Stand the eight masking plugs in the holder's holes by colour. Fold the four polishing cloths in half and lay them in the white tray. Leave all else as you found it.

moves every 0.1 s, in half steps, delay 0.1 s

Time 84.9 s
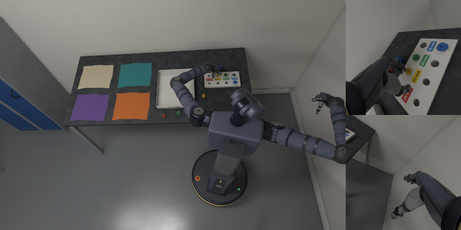C562 R701851441500600500527500596096t515488623i521606624m504606625r487607622l472604602e678793340 L548913551502600499444501417040t515481625i524426625m507425625r490460566l479461559e472842488

L453502428e432486462
L451502424
L451502424499500502500
L452502426
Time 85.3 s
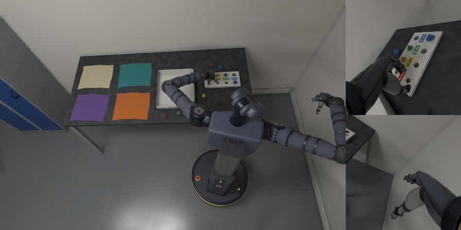C562 R701851441500600500527500596096t515488623i521606624m504606625r487607622l472604602e678793340 L539913537502600500445501417040t515481625i524426625m507425625r490460566l479461559e458840479

L454504431499502502500
L458504434
L463508441499500502500
L467512449500500503500
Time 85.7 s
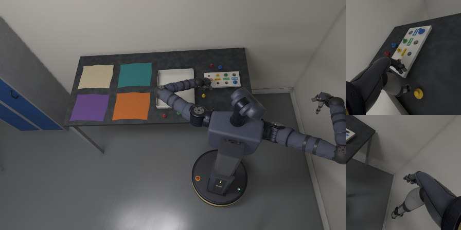C562 R701851441500600500527500596096t515488623i521606624m504606625r487607622l472604602e678793340 L529915521501600500444500417040t515481625i524426625m507425625r490460566l479461559e447839469

L473520460
L483528473
L491532485
L497530495
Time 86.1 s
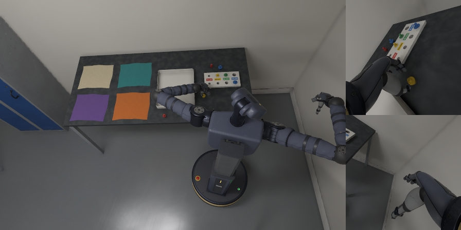C562 R701851441500600500527500596096t515488623i521606624m504606625r487607622l472604602e678793340 L525921516500600500444500417040t515481625i524426625m507425625r490460566l479461559e444840465

L500524500
L502516501
L500510500
hold
